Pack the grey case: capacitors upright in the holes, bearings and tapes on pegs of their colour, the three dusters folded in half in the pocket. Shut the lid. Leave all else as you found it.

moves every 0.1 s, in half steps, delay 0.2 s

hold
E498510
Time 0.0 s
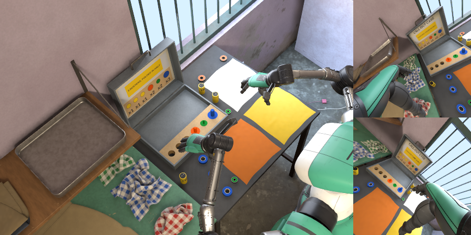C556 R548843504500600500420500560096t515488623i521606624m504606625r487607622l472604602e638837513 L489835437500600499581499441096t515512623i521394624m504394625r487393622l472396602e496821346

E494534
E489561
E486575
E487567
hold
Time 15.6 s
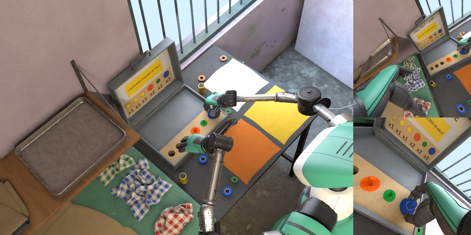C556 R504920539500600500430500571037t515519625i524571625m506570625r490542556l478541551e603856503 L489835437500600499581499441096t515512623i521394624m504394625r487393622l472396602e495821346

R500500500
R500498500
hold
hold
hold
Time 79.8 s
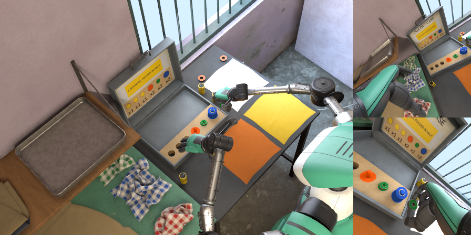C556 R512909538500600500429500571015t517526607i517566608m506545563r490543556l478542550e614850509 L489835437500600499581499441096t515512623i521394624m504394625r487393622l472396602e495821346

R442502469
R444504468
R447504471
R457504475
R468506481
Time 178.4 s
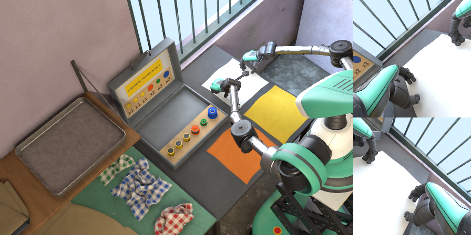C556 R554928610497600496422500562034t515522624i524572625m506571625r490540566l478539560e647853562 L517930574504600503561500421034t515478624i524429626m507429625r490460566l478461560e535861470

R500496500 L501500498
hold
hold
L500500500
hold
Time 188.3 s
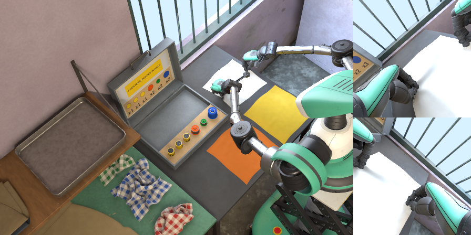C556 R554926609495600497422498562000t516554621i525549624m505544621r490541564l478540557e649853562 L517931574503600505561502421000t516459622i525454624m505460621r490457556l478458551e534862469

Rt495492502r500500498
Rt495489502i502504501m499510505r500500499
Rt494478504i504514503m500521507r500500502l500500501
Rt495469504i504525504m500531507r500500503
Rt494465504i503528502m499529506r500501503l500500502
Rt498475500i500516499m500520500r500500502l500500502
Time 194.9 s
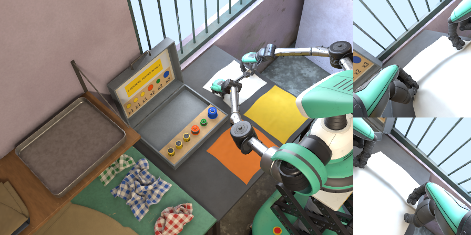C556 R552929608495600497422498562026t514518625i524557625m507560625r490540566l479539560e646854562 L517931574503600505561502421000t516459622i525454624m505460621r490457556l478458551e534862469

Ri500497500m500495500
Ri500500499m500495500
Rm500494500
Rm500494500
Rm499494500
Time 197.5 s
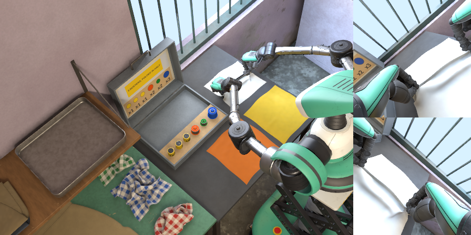C556 R553925609495600497422498562000t516537623i522546624m506543624r490543556l478542551e648852562 L517926574503600505561502421000t516456621i525454624m505464619r490457556l478458551e531861468

R500464500 L500466500
R501464498 L503464499
R503464499 L501462498i495510495m500498500
R501460498 L500462496
R502460497 L502460497t502487494i497510495m500496501r500499498l500499499
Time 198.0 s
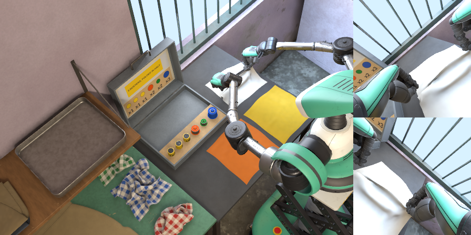C556 R553916609495600497422498562000t516537623i522546624m506543624r490543556l478542551e650849563 L517916573503600505561502421000t516456621i524452625m505464619r490457556l478458551e528857466

R502460497 L502460497t500496498i501508497m500493504l500499498
R504458498 L502460497t499505501i501503499m500490506r500499498e488478497
R502458497 L502460497t499508502i499500500m500489506r499500500l500501500
R504460498 L503458495t498508502i499500500r500501503l501501503
R505460496 L503460495t498506501r500502504l501502504
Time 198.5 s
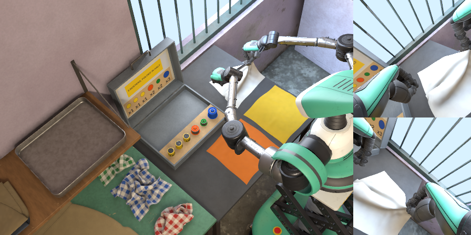C556 R553905608495600497422498562000t516537623i522546624m506543624r490543556l478542551e653845563 L518905573503600505561502421000t516457621i524449626m505459621r490456554l478457549e524853465

R505460496 L505460496m500495503r500501504
R505460496 L505460496r500501503l501501502
R505462496 L506462494t501490497i498506498m500505498l501500502
R505464496 L505464496t500501502i500499501m501498501r500502507l500501506
R505464496 L503466495m501498501
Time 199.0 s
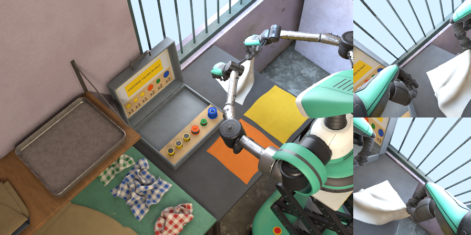C556 R555894607495600497422498562000t516537623i522546624m506543624r490543556l478542551e656842564 L519895571503600505561502421000t515461622i524451625m505452624r490458560l479460554e522849464

R505468496 L503466495t500502502l500501504
R505468496 L506468494t500498500i500499500
R505470496 L506470494t500496500
R505474496 L505474496t500496500
R503478495 L504478498t501496501
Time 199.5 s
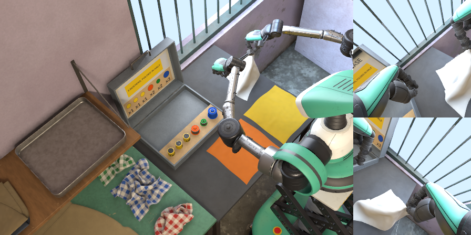C556 R556885606495600497421498562000t516537623i522546624m506543624r490543556l478542551e657839564 L520886570503600505561502421000t514462624i523452625m506450625r490460566l478461559e520846463

L502488497t501496499i500499500m500502499
R500494500 L501496498t501495499r500499498l501500498
Lt501496498m500501499
Lm500501499r500499498
hold
Lt501495499i501500500r500500498l500499499
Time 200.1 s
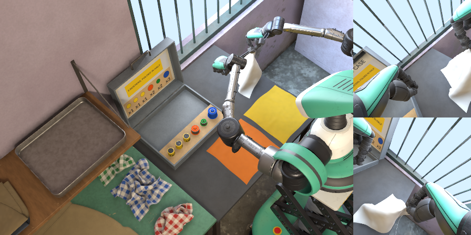C556 R556882605495600497422498562000t516537623i522546624m506543624r490543556l478542551e658838564 L520883570503600505561502421000t514461625i523452625m506450625r490459564l479461558e520845463

Lr500500498l500499498
Lr500500498
Li500499500
Lt501496499
Ll500500501
Lr500500501
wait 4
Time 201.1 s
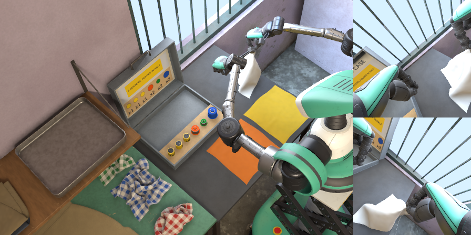C556 R556883605495600497421498562000t516537623i522546624m506543624r490543556l478542551e658838564 L520883570503600505561502421000t514460625i523452625m506450625r490459563l478460557e520845463

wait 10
Lt501497498
Li500498500
Lt501496498i500499500m500502499
L504502498t501496499i501497501m500501500e497494498
L512512496t500504500i502490502m500493501r500500501l500501501
L519522493t500514501i502480502m500486501r500500502l500500502
L524530491500502500500t501518501i502479501m500482500l500500502
L527532491t501514500i500484499m500484500r500500502
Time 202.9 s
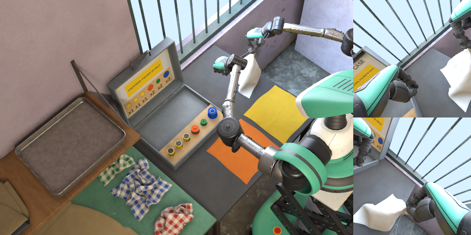C556 R556883605495600497421498562000t516537623i522546624m506543624r490543556l478542551e658838564 L522885569503600505561502421000t514462624i524449626m506447625r490459563l478460557e520845463

L530536493500504500500i499491499m500490500
L532538494i499496499l501501501
L533540497498502499500
L533542499498502499500
L532542501500504500500r500500501
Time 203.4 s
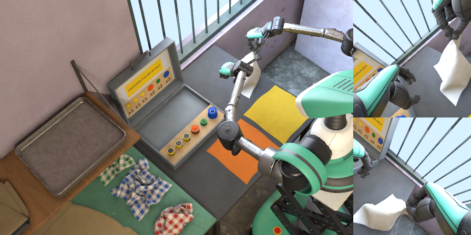C556 R556882605495600497422498562000t516537623i522546624m506543624r490543556l478542551e658838564 L531896567503600505559502419036t515478624i524428626m506428625r490459565l479461559e521851462

L532544501
L531544503500502500500e514514508
L529544506
L530542509
L530542509
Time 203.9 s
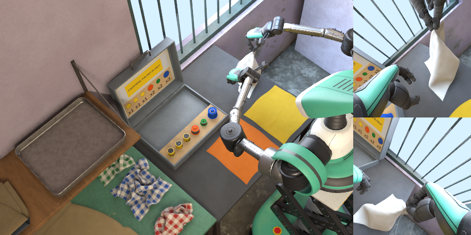C556 R556883605495600497422498562000t516537623i522546624m506543624r490543556l478542551e658838564 L538907568503600504557502418036t515479624i524428625m506428625r490460566l479461560e524856464

L527540510
L525536513
L524536515
L522532514
L520530513
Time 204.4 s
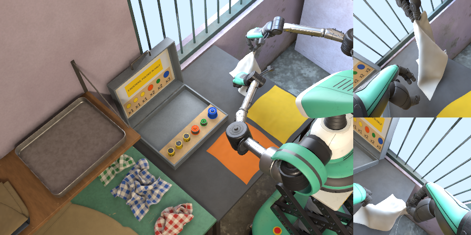C556 R556882605495600497422498562000t516537623i522546624m506543624r490543556l478542551e658838564 L546918571503600504557501418036t515479624i524428625m506428625r490459566l479461560e532860468

L514522511
L509510505
L502502501
hold
hold
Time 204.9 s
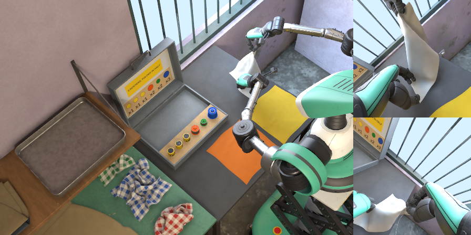C556 R556883605495600497422498562000t516537623i522546624m506543624r490543556l478542551e658838564 L550923574503600504557502418036t515479624i524428625m506428625r490459566l479461560e536862470

hold
L498506499
L497514501
L498516503
L499516506
L497516505
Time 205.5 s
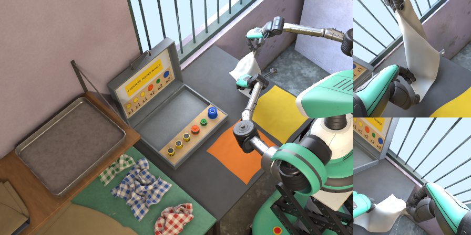C556 R556883605495600497422498562000t516537623i522546624m506543624r490543556l478542551e658838564 L549926574503600504557502418036t515479624i524428625m506428625r490459566l479461560e537863470

L496514502
L497508501
hold
hold
hold
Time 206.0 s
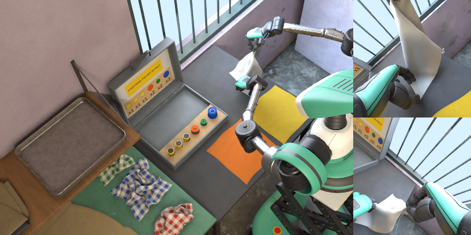C556 R556883605495600497421498562000t516537623i522546624m506543624r490543556l478542551e658838564 L548929575503600504557502418036t515479624i524428625m506428625r490459566l479461560e539864471

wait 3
L500500500
L500502500
L503504499
L501506498
L500506500
L500504500
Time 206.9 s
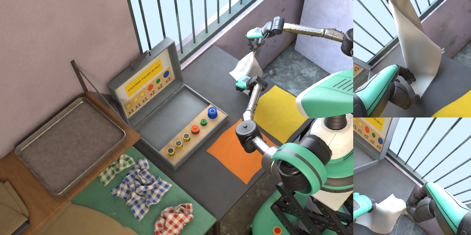C556 R556883605495600497422498562000t516537623i522546624m506543624r490543556l478542551e658838564 L549930575503600504557502418036t515479624i524428625m506428625r490459566l479461560e539865471

L500500500
hold
hold
Lm500499500
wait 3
Lt499499501
L500502500
hold
L500504500
hold
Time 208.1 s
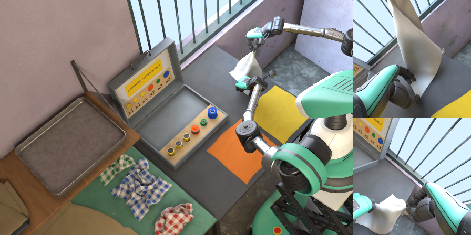C556 R556882605495600497422498562000t516537623i522546624m506543624r490543556l478542551e658838564 L549930575503600504557502418036t515479625i524428625m506427625r490459566l479461560e540865471

Lt500499499
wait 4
Li500501500m500501500
Lt500495500i500505500m500505500
L498504499
Li500505500m500505500
Lt501494500i500505500m500505500
Li500505500m500505500
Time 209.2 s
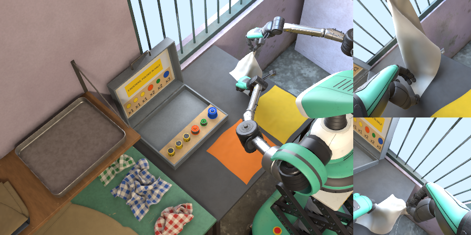C556 R556882605495600497422498562000t516537623i522546624m506543624r490543556l478542551e658838564 L549930575503600504557502418032t515478625i524432625m506431625r490459566l479461560e540865471

Lt500499500i500506500m500505500
Li500506500m500505500
Li500506500m500505500
Li500506500m500505500
Li500506500m500506500
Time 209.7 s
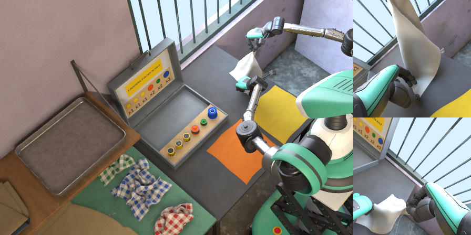C556 R556882605495600497422498562000t516537623i522546624m506543624r490543556l478542551e658838564 L549930575503600504557501418024t515478625i524441626m506439626r490459566l479461560e540865471

L500502500i500506500m500506500
L500504500i500506499m500506499
Li499507499m500506500
Lm500506500
Lm500505500
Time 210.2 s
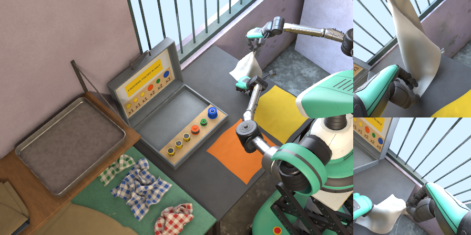C556 R556882605495600497421498562000t516537623i522546624m506543624r490543556l478542551e658838564 L549930575503600504557502418016t515478625i524449626m506447625r490459566l479461560e540865471

Lt501487498i499502499m500503498r500500499
Lt502476494i498507497m499508495r500500497l500500498
Lt503467489i496511495m498512492
Lt503474490i496511495r500500497l501500497
Li497512494m499509495r500500497
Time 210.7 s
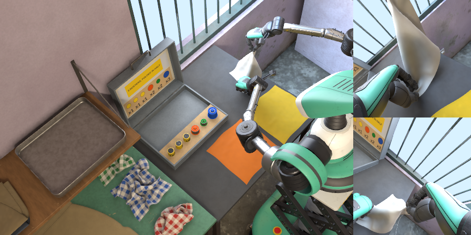C556 R556883605495600497421498562000t516537623i522546624m506543624r490543556l478542551e658838564 L549930575503600504557502418000t515468623i523454624m506455623r490460565l479461559e540865471

Lt504474490i498513494m498509495l501499497
Lt503474490m498511495r500500497
Lr500500497l500500498
Lt503473489l500500498
Lt504472489i496510495r500499497l500500498
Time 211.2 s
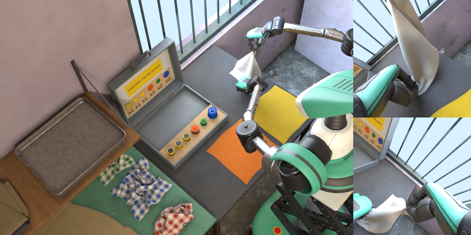C556 R556882605495600497422498562000t516537623i522546624m506543624r490543556l478542551e658838564 L549930575503600504557502418000t515467623i523456624m506457623r491460560l479460554e540865471

L498504499l500499498
Lt504472489
Li497512494r499499499l500499499
Lr499499499l500499499
hold
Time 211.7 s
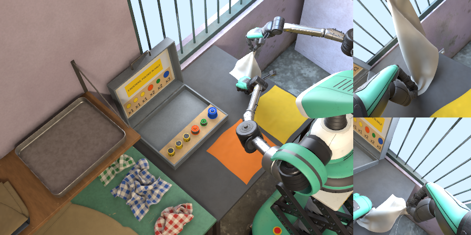C556 R556882605495600497422498562000t516537623i522546624m506543624r490543556l478542551e658838564 L549930575503600504557502418000t514467624i521455624m506457624r490459557l479459552e540865471

Li496511495r500499499l500499499
hold
L497504501
hold
hold
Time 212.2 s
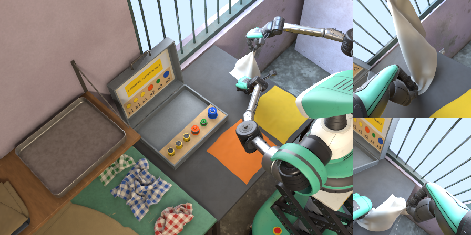C556 R556882605495600497421498562000t516537623i522546624m506543624r490543556l478542551e658838564 L549930575503600504557502418000t514467624i523457623m506457624r490457556l478458551e540865471

hold
hold
hold
hold
hold
hold
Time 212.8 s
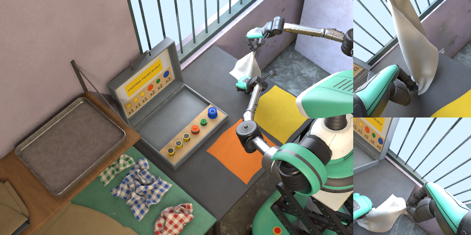C556 R556882605495600497421498562000t516537623i522546624m506543624r490543556l478542551e658838564 L549930575503600504557502418000t514467624i523456623m506457624r490457556l478458551e540865471

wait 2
R503508499500502500500 L498500496
R507518500498506499500 L495498492
R509524501498506499500 L494494491
R508524498498506499500 L495492490i496510495
R511526497499506497500 L493492489
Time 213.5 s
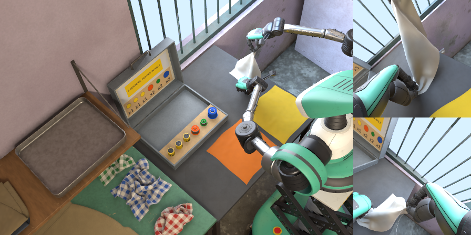C556 R557885605496600497423499564000t516537623i522546624m506543624r490543556l478542551e659839564 L548930574503600504557502418000t514466624i523456623m506457624r490457556l478458551e538865470

R513528498499506497500 L496494488
R513530498498504499500 L495498485
R514530497 L495498485t504472489
R514532497 L493498484
R514532497 L493498484
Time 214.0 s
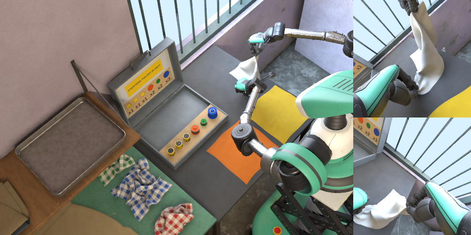C556 R561893605497600496426501567000t516537623i522546624m506543624r490543556l478542551e661841563 L546929570503600504557502418000t514466624i522456624m506457624r490457556l478458551e534865467

R515534495 L493498481m498510493
R515534495 L494498482
R515534495 L494498482
R515534495 L494498482
R517534496 L493498481
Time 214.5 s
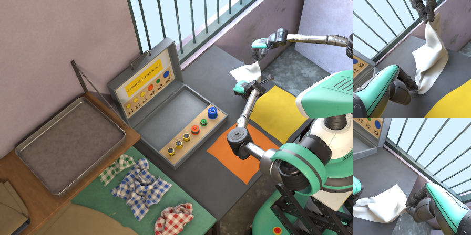C556 R564902604497600496426500567000t516537623i522546624m506543624r490543556l478542551e664844562 L545928566503600505557502418000t514466624i523455624m506456624r490457556l478458551e529866463

R517532496 L494500480
R515532495 L494500480
R512530496 L494500482
R513530494 L494500482
R513528494 L494498482e486494489
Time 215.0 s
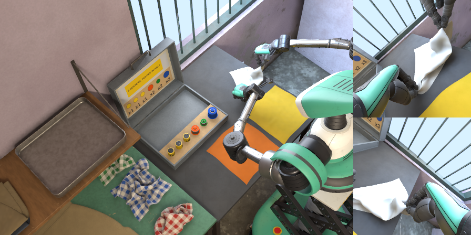C556 R568911603497600496426500567000t516537623i522546624m506543624r490543556l478542551e667846561 L543928561503600505557502418000t514466624i523455624m506456624r490457556l478458551e525867459

R515526495 L494498482
R514524497 L496500483
R511522497 L498502485
R508518495 L497500486
R504510498
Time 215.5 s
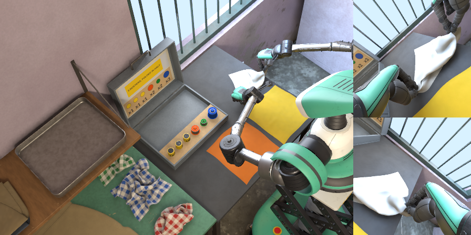C556 R572918602497600496426501567000t516537623i522546624m506543624r490543556l478542551e669847561 L542928557503600504557502418000t514466624i523455624m506456624r490457556l478458551e522867455

hold
hold
hold
Lt503476490i497508496m499507495r500500501l500500501
Lt502491496i501493501m500492499r500500503
Lt501510500i502476502m501478501r500502508l501502505
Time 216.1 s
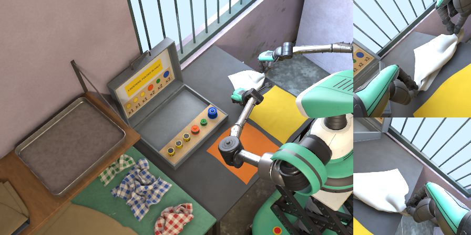C556 R572920601497600496426500567000t516537623i522546624m506543624r490543556l478542551e669848560 L541928555503600504557502418000t514465624i522455624m506456624r490457556l478458551e521867455

Lt500518501i502474501m501475501r500501506l501503507
Lt499521502i501478500m500478501r500501503
Lt499511501m500487501r500500502l500501504
Lr500500502
hold
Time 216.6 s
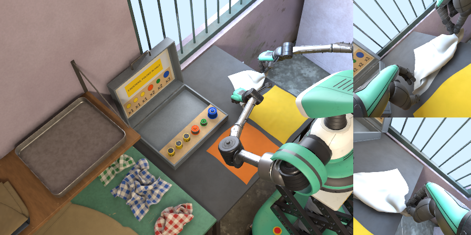C556 R572920601497600496426500567000t516537623i522546624m506543624r490543556l478542551e669848560 L541928555503600504557502418041t515482624i524426625m506427625r490459563l479461558e521867455

Lr500500502
hold
Lr500501501
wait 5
L498500499
hold
hold
hold
L500484500500504500500
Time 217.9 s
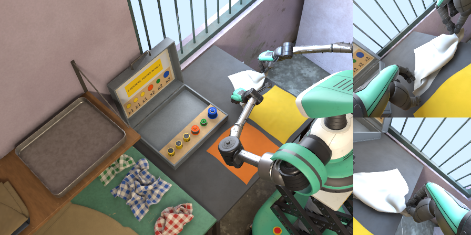C556 R572920601497600496426500567000t516537623i522546624m506543624r490543556l478542551e669848560 L541928555503600504557502418043t515482625i524425625m507424626r490460566l478461559e521867454

L499468502500510500500
L495468504499514502500
L493480507499516502500
L495490516500520500500
L495496523500522500500
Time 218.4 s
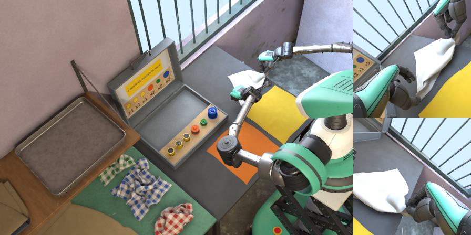C556 R572920601497600496426500567000t516537623i522546624m506543624r490543556l478542551e669848560 L540923556503600503549502413043t515482625i524425625m507424626r490460566l478461559e519864454

L496498533499524502500
L498500541499526502500
L501502548501524503500
L502502550502522501500
L503502549502520501500
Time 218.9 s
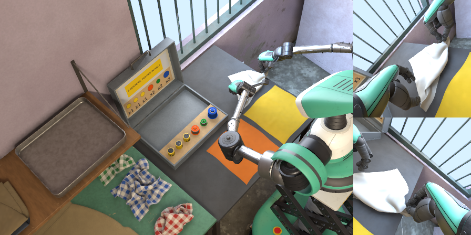C556 R572920601497600496426500567000t516537623i522546624m506543624r490543556l478542551e669848560 L540923566502600502528501404043t515482625i524425625m507424626r490460566l479461559e523862460

L502502543502516501500
L500502526
L499500509500502500500
L500500500
hold
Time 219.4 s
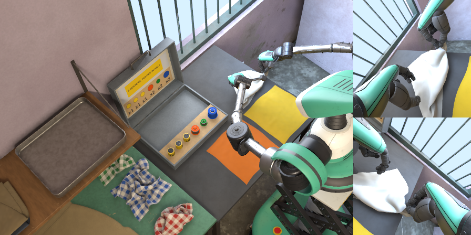C556 R572920602497600496426500567000t516537623i522546624m506543624r490543556l478542551e669848560 L540923575502600502517501401043t515482625i524425625m507424626r490460566l479461559e530861467

hold
L500508500
L500516500
L500518500
L500516500
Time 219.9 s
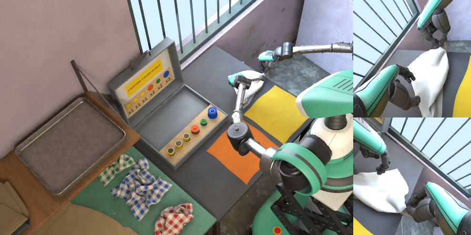C556 R572920601497600496426500567000t516537623i522546624m506543624r490543556l478542551e669848560 L540925575502600502517501401043t515482625i524425625m507424626r490460566l479461559e531861467

L500518500e504500505
L500516500
L497510501
hold
hold
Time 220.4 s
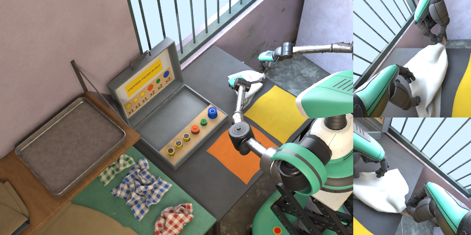C556 R572920601497600496426500567000t516537623i522546624m506543624r490543556l478542551e669848560 L540930575502600502517501401043t515482625i524425625m507424626r490460566l479461559e532862468

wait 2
L500502500
L500504500
L501504498
L501504498
L500506500
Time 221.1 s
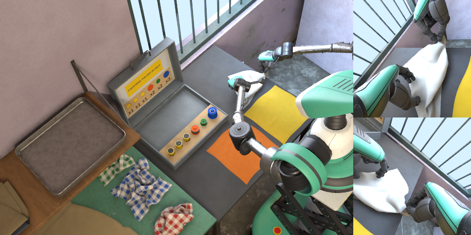C556 R572920601497600496426500567000t516537623i522546624m506543624r490543556l478542551e669848560 L540930575502600502517501401043t515482625i524425625m507424626r490460566l479461559e532862468

L500500500
Lt501499500
hold
hold
hold
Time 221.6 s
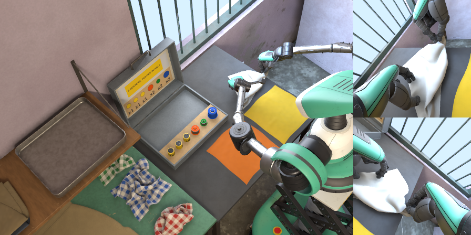C556 R572920601497600496426500567000t516537623i522546624m506543624r490543556l478542551e669848560 L540930575502600502517501401043t514482624i524425625m507424626r490460566l479461559e533862468

hold
Lt501499500
hold
L500502500
hold
L501504498
hold
L500504500
Lt502499500m500501500
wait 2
Lt501495500i500505500m500506500
Lt500495500
Li500505500
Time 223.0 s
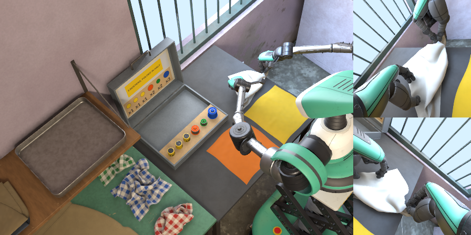C556 R572920601497600496426500567000t516537623i522546624m506543624r490543556l478542551e669848560 L540930575502600502517501401042t515482624i524426625m507425626r490460566l479461559e533863468

Lt500494500i500505500m500506500
Li500505500m500506500
Lt501498500i500505500m500506500
Li500505500m500506499
Li500505500m500506499
